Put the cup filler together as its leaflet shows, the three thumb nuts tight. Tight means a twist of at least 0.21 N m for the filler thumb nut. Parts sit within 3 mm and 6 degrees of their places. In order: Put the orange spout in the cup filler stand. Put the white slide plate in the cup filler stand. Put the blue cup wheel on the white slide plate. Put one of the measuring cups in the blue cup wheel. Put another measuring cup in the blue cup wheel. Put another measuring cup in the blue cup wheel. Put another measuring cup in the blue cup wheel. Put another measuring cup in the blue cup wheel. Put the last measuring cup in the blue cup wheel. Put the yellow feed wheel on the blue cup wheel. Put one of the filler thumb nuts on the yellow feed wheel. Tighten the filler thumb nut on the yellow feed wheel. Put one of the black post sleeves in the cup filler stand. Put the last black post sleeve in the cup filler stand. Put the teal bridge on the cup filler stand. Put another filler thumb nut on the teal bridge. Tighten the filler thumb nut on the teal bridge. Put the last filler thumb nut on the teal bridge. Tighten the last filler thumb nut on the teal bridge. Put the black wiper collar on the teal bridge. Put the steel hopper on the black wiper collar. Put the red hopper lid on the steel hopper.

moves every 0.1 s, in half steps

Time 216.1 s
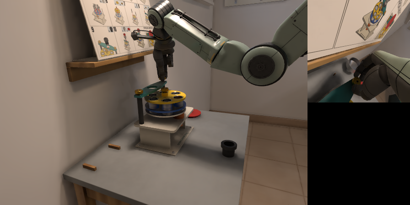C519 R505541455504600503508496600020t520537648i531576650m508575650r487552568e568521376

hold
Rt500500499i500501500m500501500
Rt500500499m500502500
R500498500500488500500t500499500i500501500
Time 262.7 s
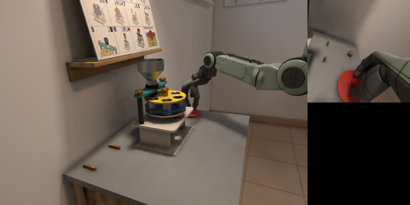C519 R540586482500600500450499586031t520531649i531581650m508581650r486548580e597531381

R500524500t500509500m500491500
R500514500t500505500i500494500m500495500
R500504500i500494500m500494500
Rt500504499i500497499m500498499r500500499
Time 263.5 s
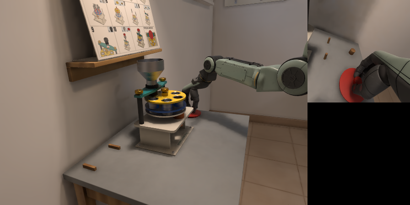C519 R540590482499600500450499587017t520538649i531575650m508574650r486548577e597531381

Rm500495498
Rr500500497
R500500500r500501497
R500490500
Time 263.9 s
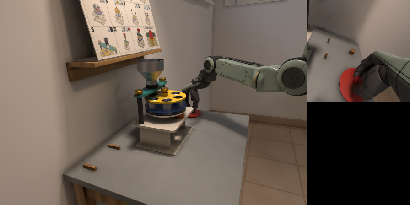C519 R540590482499600500450499586018t520538648i531575650m508574649r486549573e597531381

R498474498r500501497
R493450493
R489426486t501511497r500501497
R481412480498498498500t501513496i499493498m500494497
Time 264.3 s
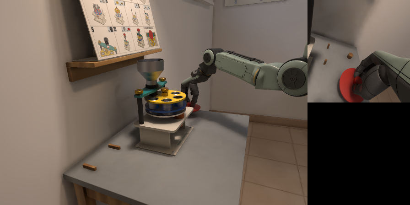C519 R538579480499600501450499587018t520538648i531575650m508574650r486550570e597531380

R476406475t501515496i499492498m500493497r500501498
R473402470t501516495m500492497r500502499
R473402468
R471402470t502516495
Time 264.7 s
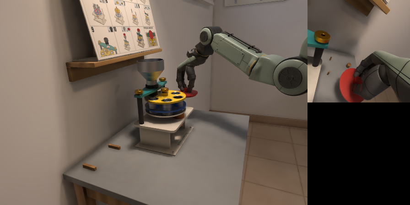C519 R534561475500600501449500586017t519538648i531574650m508574649r486552568e594530380

R470402468i498492497m499492497
R470404468500498500500
R470404468
R468404463
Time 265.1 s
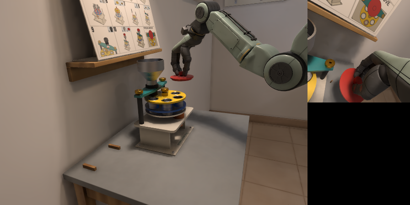C519 R527538467500600501449499586017t519538648i531574649m508574650r486552568e587527383

R466404463
R463408460
R459412458
R456420453
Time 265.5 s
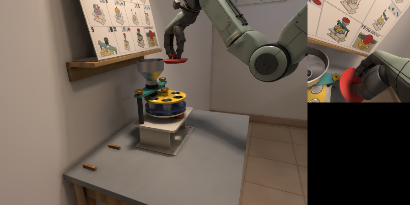C519 R520520459500600501449499586017t519538648i531574649m508574650r486552568e578521387

R451436448
R444456440
R437474433
R436492433
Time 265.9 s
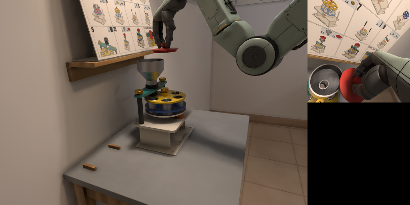C519 R507508445500600501449499586017t519538648i531574649m508574650r486552568e567516384

R437508437
R447516449498502500500
R464520467
R481514484500500502500
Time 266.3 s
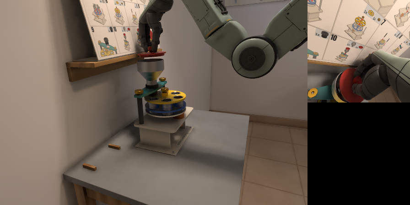C519 R495510434501600500450500586017t519538648i531574649m508574650r486552568e562516377

R493508495t502513496i499493498m500493497
Rt502511498i499494499m500495498
Rt502511497
hold
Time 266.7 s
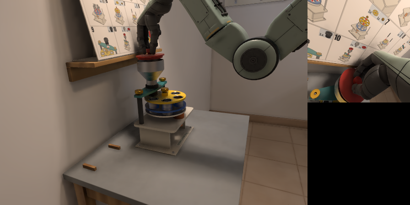C519 R494511434500600500449500586018t520538648i531575650m508574650r486552568e562517377

R502500500
R502502498502500502500
R502506498501500504500
R500508498
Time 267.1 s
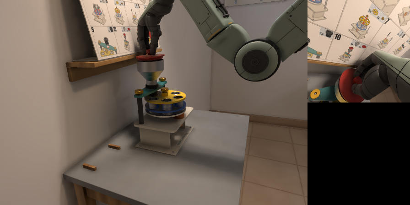C519 R494512433498600501449498586018t520538648i531575650m508574650r486552568e563518376

R500510500502500502500
R500516500
R500514500
hold
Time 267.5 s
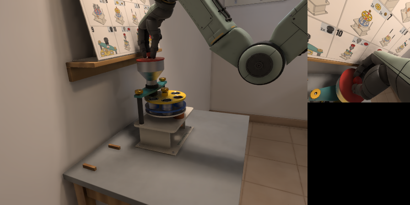C519 R494515433497600501449497586018t520538648i531575650m508574650r486552568e565520375

hold
Rt501508498i499495498m500496498
Rt500503499i500498499m500499499
Rt500499500i500501500m500501500
hold
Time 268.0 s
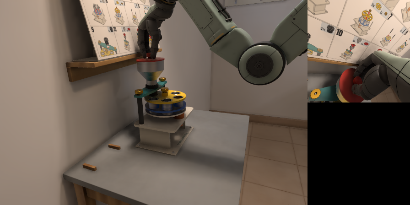C519 R494515434497600501449497586020t520537648i531576650m508575650r486552568e565520375

Rt500499500i500501500m500501500
Ri500501500m500501500
Rt500497500i500503500m500503500
Rt500496500i500504500m500504500
Rt500497500m500503500r500500501
Rr500498505
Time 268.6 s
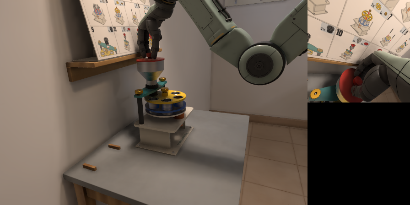C519 R494515434497600501449497586028t519533648i531580650m508580650r486552568e565520375

R500498500r500499506
R500484500r500499506
R502468498r500499506
R509460496502500500500r500498505
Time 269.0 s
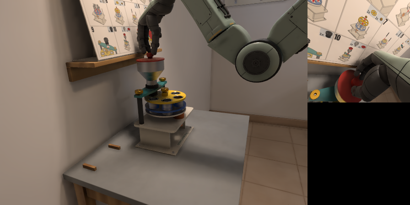C519 R495511433497600502449497586029t519533648i531580650m508580650r487550576e564518376

R520462490504500501500t500498500i499502500m500502500r500498504
R538474481507500503500t500494500i499505500m500506500
R556488472509498506500t500491500i500508500m500509500
R575502461511498506500t500489500i500510500m500511500r500500501
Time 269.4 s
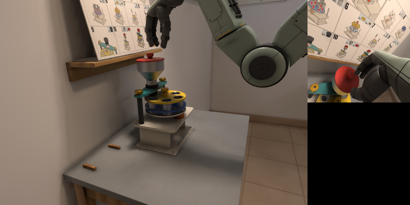C519 R504506429493599508449490585042t519526648i531587650m508587650r486548579e566521374

R586514455513500505500
R580522456511502504500
R568524462509502504500
R550520473508502502500
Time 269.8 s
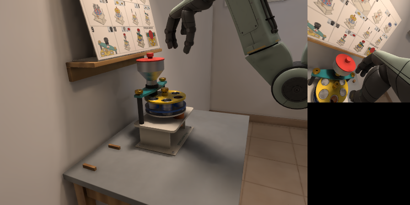C519 R521510420489598517450480584054t519520648i531592650m508593650r486548580e581532363

R532516482504500501500
R514510490
hold
hold
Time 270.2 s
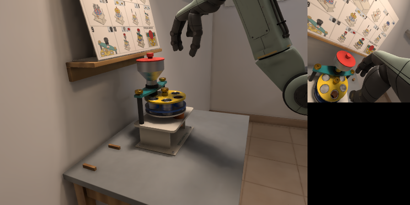C519 R523511418489598518450479584054t519520648i531592650m508593650r486548580e586535360

hold
hold
hold
hold
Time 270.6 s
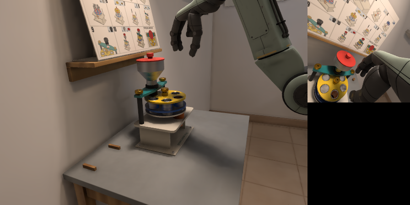C519 R523511418489598518450479584054t519520648i531592650m508593650r486548580e586535360

hold
hold
hold
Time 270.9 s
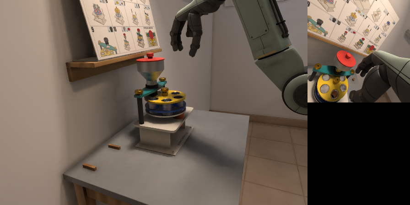C519 R523512418489598518450479584054t519520648i531592650m508593650r486548580e586535360

hold
hold
hold
hold
hold
R502500500
hold
R500500500
done
